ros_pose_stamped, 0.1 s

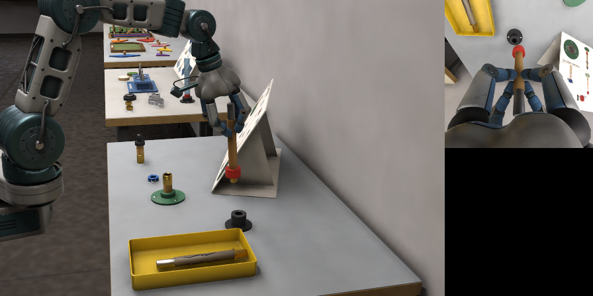R 604 -95 265, 32 -6 -95, 78 59 22, 17, tips 0 -18 156, 18 0 156, 0 18 156, -18 0 155. Base. Camera 107 -1155 642, 38 86 -35, 91 -40 1
pose: {position: {x: 0.6038, y: -0.0946, z: 0.2645}, orientation: {x: 0.451, y: 0.877, z: 0.047, w: 0.156}}
gripper: {position: 0.0170}
thumb: {thumb_x: 0.0000, thumb_y: -0.0181, thumb_z: 0.1558}
index: {index_x: 0.0182, index_y: 0.0000, index_z: 0.1561}
middle: {middle_x: 0.0000, middle_y: 0.0180, middle_z: 0.1559}
ring: {ring_x: -0.0181, ring_y: 0.0000, ring_z: 0.1554}
base: {forward: 0.0000, left: 0.0000, turn_left: 0.000}

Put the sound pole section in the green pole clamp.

pose: {position: {x: 0.5818, y: -0.0526, z: 0.2691}, orientation: {x: 0.416, y: 0.896, z: 0.050, w: 0.146}}
gripper: {position: 0.0024}
thumb: {thumb_x: 0.0000, thumb_y: -0.0079, thumb_z: 0.1506}
index: {index_x: 0.0015, index_y: 0.0000, index_z: 0.1471}
middle: {middle_x: 0.0000, middle_y: 0.0008, middle_z: 0.1459}
ring: {ring_x: -0.0040, ring_y: 0.0000, ring_z: 0.1481}
